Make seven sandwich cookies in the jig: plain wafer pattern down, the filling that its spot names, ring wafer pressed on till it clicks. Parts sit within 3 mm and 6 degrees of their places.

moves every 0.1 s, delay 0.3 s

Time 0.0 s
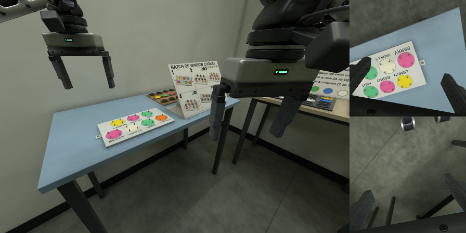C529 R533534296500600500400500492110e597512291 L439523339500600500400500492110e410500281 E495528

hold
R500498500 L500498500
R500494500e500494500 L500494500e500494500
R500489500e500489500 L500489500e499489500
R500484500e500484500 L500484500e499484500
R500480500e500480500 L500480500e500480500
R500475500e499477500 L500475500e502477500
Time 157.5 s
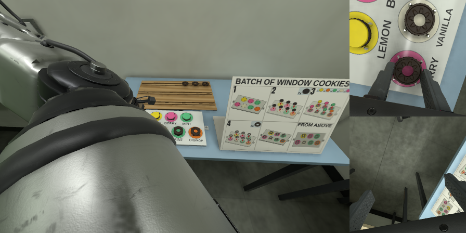C551 R577526235500600500446500584110e603504176 L466616331519598500496500400042e411507316 E557550

hold
hold
hold
L500498500
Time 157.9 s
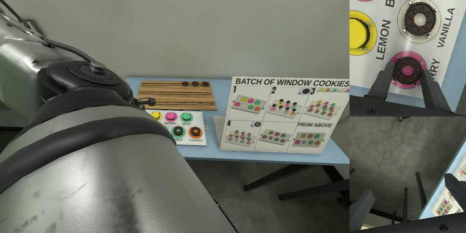C551 R577526235500600500446500584110e603504176 L466617331519598499496500400042e411509317 E557550

L500496500
hold
hold
hold
L500502500
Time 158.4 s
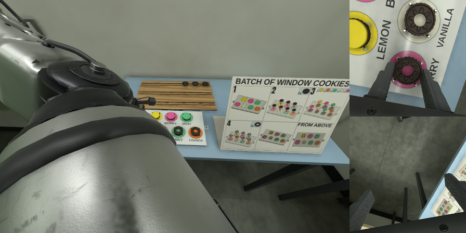C551 R577526235500600500446500584110e603504176 L466616331519598500496500400042e411508316 E557550

L500504500
hold
hold
hold
L500500500500500500516
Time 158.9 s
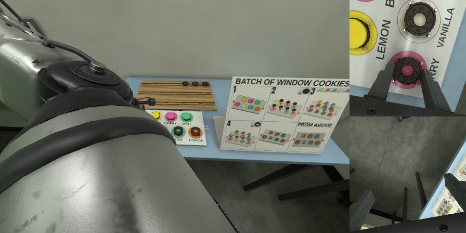C551 R577526235500600500446500584110e603504176 L466617331519598499496500400042e411509317 E557550

hold
hold
hold
hold
hold
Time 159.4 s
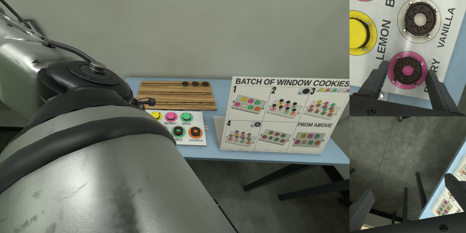C551 R577526235500600500446500584110e603504176 L466617331519598499496500400058e411509317 E557550

L500500500500500500480
hold
hold
hold
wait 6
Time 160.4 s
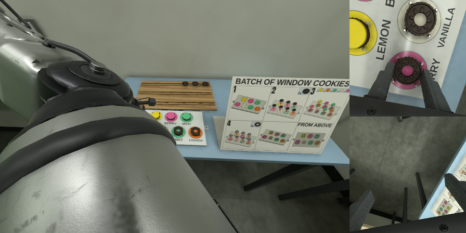C551 R577526235500600500446500584110e603504176 L466617331519598499496500400042e411509317 E557550

L498496500
L497493500
L498495500
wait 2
L500503499
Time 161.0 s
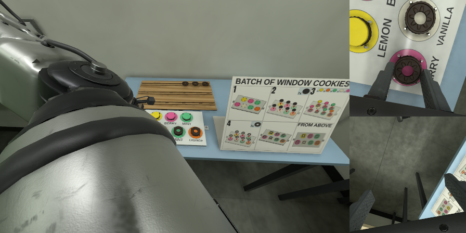C551 R577526235500600500446500584110e603504176 L465616331519598500496500400042e411507316 E557550

L499505499e499505501
L500506500e498505501
L500505500
L500503500
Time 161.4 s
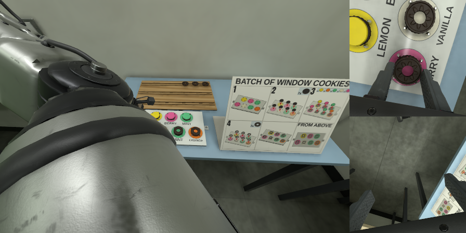C551 R577526235500600500446500584110e603504176 L465616331519598499496500400042e411507316 E557550

L500504500
hold
hold
L500500500
L500497500
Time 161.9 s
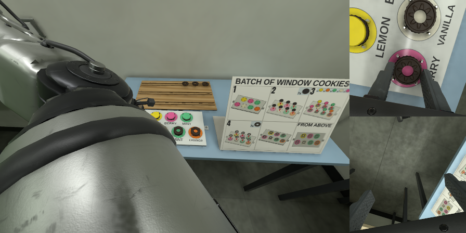C551 R577526235500600500446500584110e603504177 L465618331519598500496501400042e410509316 E557550

L500496500
hold
hold
hold
L500502500
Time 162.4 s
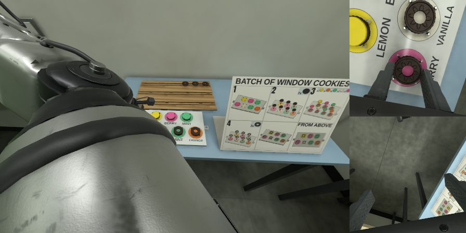C551 R577526235500600500446500584110e603504176 L465616331519598500496500400042e410508315 E557550

L500504500
hold
hold
hold
L500501500500500500516
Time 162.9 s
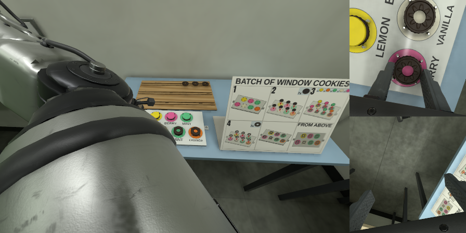C551 R577526235500600500446500584110e603504176 L465617331519598499496500400042e411508316 E557550

hold
hold
hold
hold
hold
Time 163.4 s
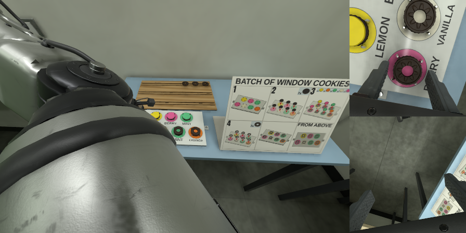C551 R577526235500600500446500584110e603504176 L465618331519598499496500400058e411509316 E557550

L503489507
L506479516
L510481530500500502500
L516489543500500503500
L520495550500500503500e511520526
L520498552500500503500e514524528
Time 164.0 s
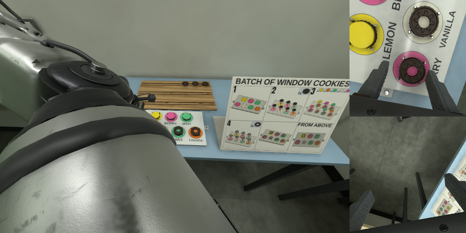C551 R577526235500600500446500584110e603504176 L466613334519598500496500400058e411506315 E557550

L520499551500500503500
L520500551500500504500
L520501552501500504500
L520501552501500504500
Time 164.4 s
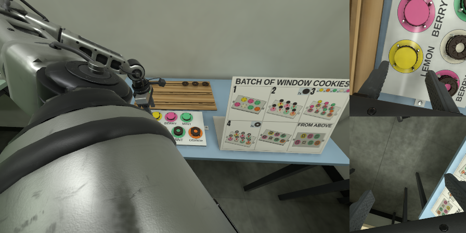C551 R577526235500600500446500584110e603504176 L474610355514599499496500400058e416514325 E557550

L519500551501500504500
L519500551501500504500
L519500551501500504500
L518500549501500504500
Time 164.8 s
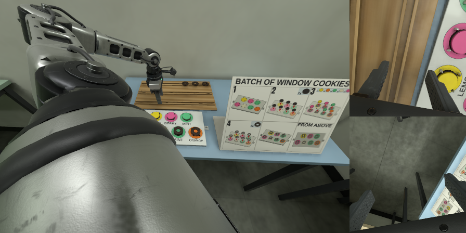C551 R577526235500600500446500584110e603504176 L483610378509600499496499400058e427523338 E557550

L514500540502501504500
L509500529502500503500
L504500516501500502500
hold
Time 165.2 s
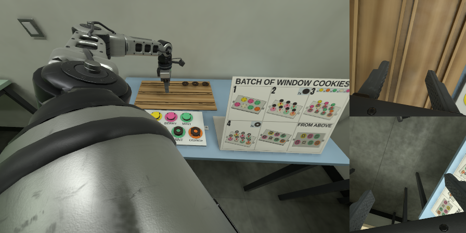C551 R577526235500600500446500584110e603504176 L492610399503600499496499400058e445534348 E557550

hold
hold
B505500500
B517500500
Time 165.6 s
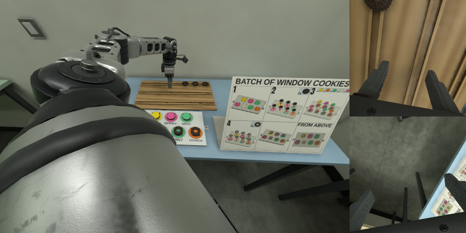C551 R577526235500600500446500584110e603504176 L494610407500600499496499400058e454537351 E557550

L501501501 B532500500
B544500500
B550500500
B547500500
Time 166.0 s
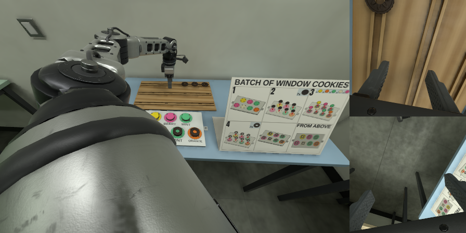C551 R577526235500600500446500584110e604504177 L495610407501600500495500400058e454537351 E557550

B538500500
B523500500
hold
hold
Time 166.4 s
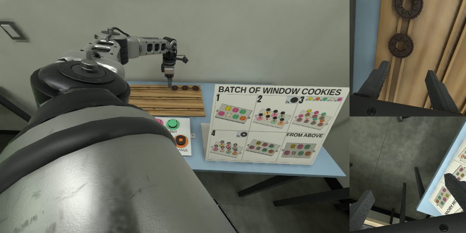C551 R577527235500600500446500584110e603504176 L494610407500600500496500400058e453537350 E557550

hold
hold
hold
hold
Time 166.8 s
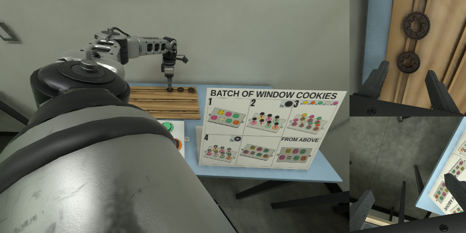C551 R577526235500600500446500584110e603504176 L494610407500600500496500400058e454537351 E557550

hold
L500510500500501500500
L501520500500502500500
L501520500500502500500
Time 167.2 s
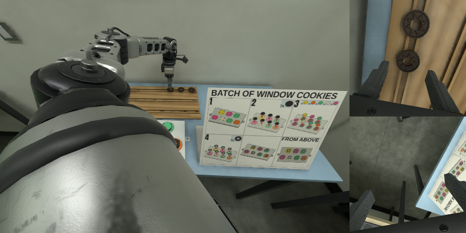C551 R577526235500600500446500584110e603504176 L494610407500600500496500400058e453537351 E557550

L500515500
L499510500501501500500
L500506500
hold
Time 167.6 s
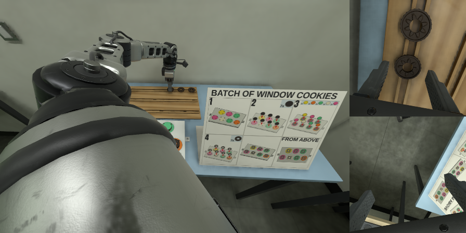C551 R577526235500600500446500584110e603504176 L494616407500600500493500400058e455540351 E557550

hold
L500500500500500500480
hold
hold
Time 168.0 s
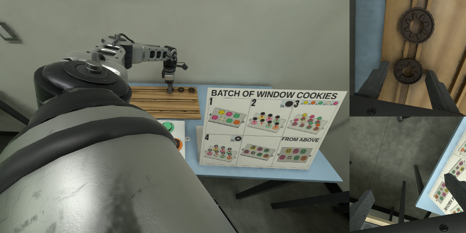C551 R577526235500600500446500584110e603504176 L494619407500600500492500400058e456541351 E557550

hold
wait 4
L499500499
hold
hold
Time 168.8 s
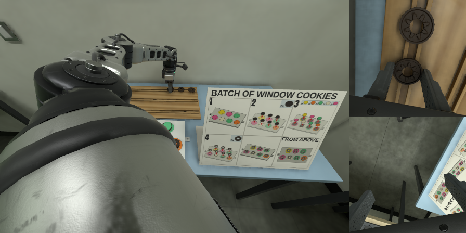C551 R577526235500600500446500584110e603504176 L494619407500600500492500400042e456541351 E557550

hold
L499489496
L497478489
L491477474500499500500
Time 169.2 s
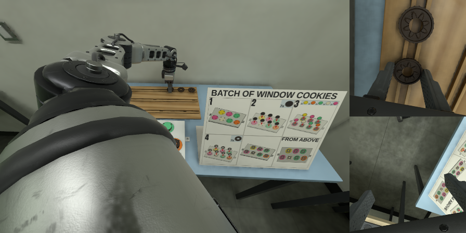C551 R577526235500600500446500584110e603504176 L494619407500600500492500400042e456541351 E557550

L487483460
L484491453
L484497450
L484500449
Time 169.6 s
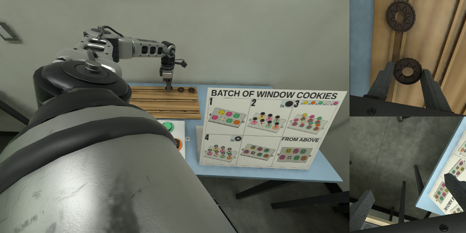C551 R577526235500600500446500584110e603504176 L492612399500600501493501400042e447536349 E557550

L484501449499499500500
L484500450
L484500450499499500500
L483501450e480483480
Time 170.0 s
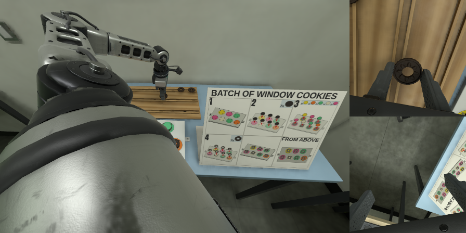C551 R577526235500600500446500584110e603504176 L485610377500600501493501400042e431526341 E557550

L484501450e482485480
L485502451
L485505454499499500500
L488509465
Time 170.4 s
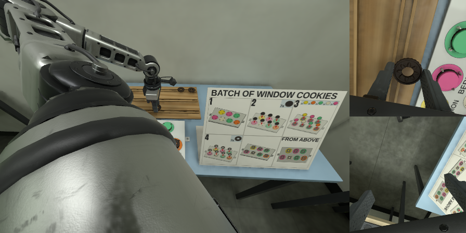C551 R577526235500600500446500584110e603504176 L477610355500600501495501400042e422517333 E557550

L492511478
L497508489
hold
L500500500
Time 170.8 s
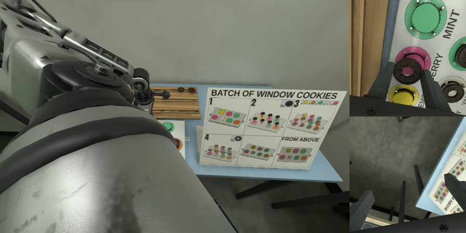C551 R577526235500600500446500584110e603504176 L472613338500600500495500400042e417511327 E557550

hold
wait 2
L500504501
L501509501
L501509500
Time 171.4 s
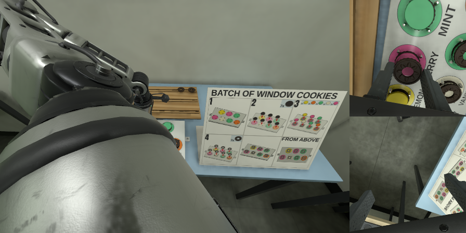C551 R577526235500600500446500584110e603504176 L471614336500600500495500400042e418511327 E557550

L500506500
L500505500
L500504500
L500503500
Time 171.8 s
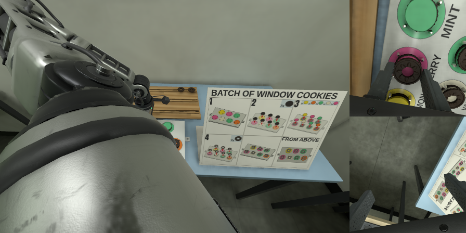C551 R577526235500600500446500584110e603504176 L471617336500600500495500400042e419513329 E557550

L500503500
L500503500
hold
hold
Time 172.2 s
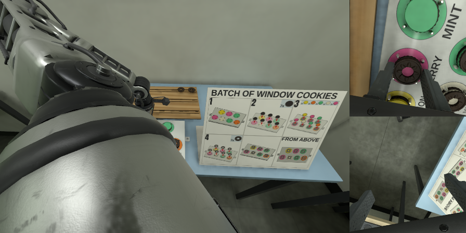C551 R577526235500600500446500584110e603504176 L472618337500600500495500400042e419514330 E557550

L500499500
L500496500
hold
L500498500
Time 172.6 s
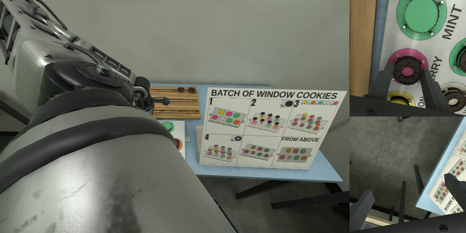C551 R577526235500600500446500584110e603504176 L472618337500600500496500400042e420514330 E557550

hold
hold
L500502500
L500504500
hold
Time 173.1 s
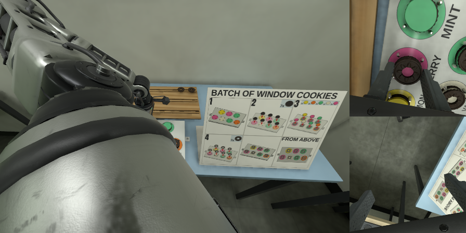C551 R577526235500600500446500584110e603504176 L472617336500600500495500400042e419513329 E557550

L500501500
hold
hold
L500500500500500500516
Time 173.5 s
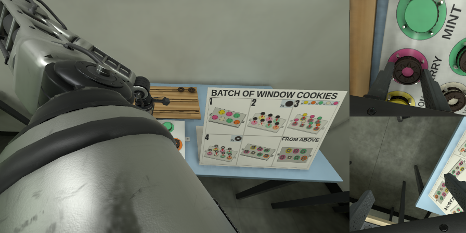C551 R577526235500600500446500584110e603504176 L472618336500600500495500400042e420514330 E557550

hold
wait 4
L503489506
L507479514
L515480527
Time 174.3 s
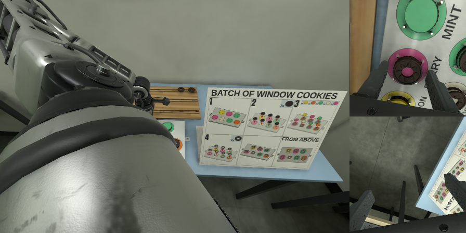C551 R577526235500600500446500584110e603504176 L472618336500600500495500400058e420514330 E557550

L522487540
L526494547
L527498548
L527499548
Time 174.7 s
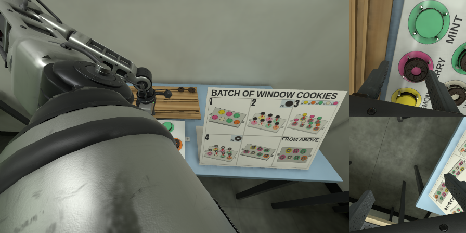C551 R577526235500600500446500584110e603504177 L475612343500600500495500400058e419513329 E557550

L527500548
L527500548
L526500549
L526500549
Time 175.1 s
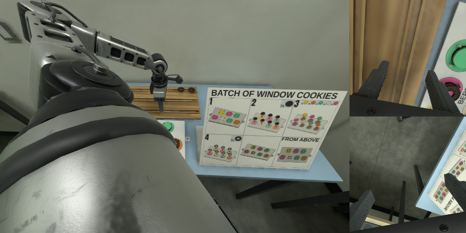C551 R577526235500600500446500584110e603504176 L487610364500600500495500400058e428522338 E557550

L526501548e539519516
L526502548
L525503547
L519508536
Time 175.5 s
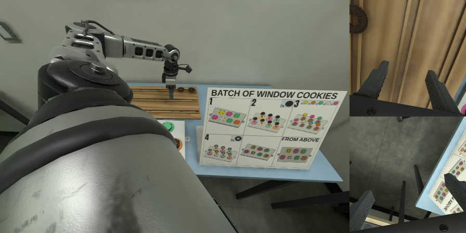C551 R577526235500600500446500584110e603504176 L498610385500600499495499400058e442533347 E557550

L512510524
L505506512
L501502505
hold
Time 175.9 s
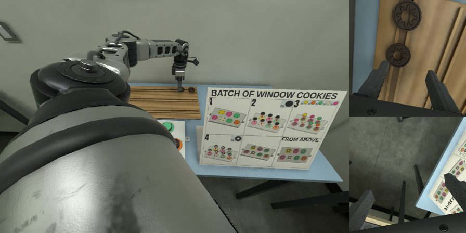C551 R577526235500600500446500584110e603504176 L509612404500600499496499400058e462540352 E557550

hold
L500507500500498500500
L500513500500497500500
L501513501500496500500
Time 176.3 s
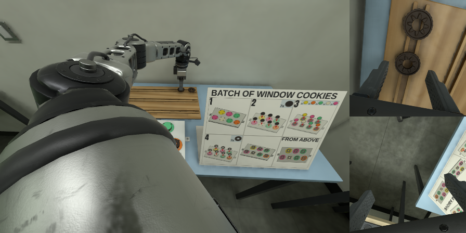C551 R577526235500600500446500584110e603504176 L511613407500600500495500400058e467542352 E557550

L501510501500496500500
L500507500
L500504500
hold
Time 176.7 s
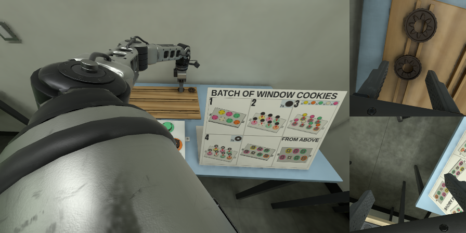C551 R577526235500600500446500584110e603504176 L511617407500600500499500400058e468544352 E557550

hold
L500500500500500500480
hold
hold
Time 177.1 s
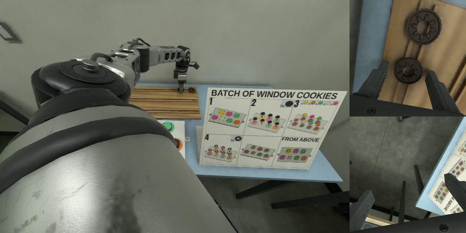C551 R577526235500600500446500584110e603504176 L511619407500600500501500400058e469545352 E557550

hold
L500500500500500500494
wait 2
L499489495
L497478488
L492477475
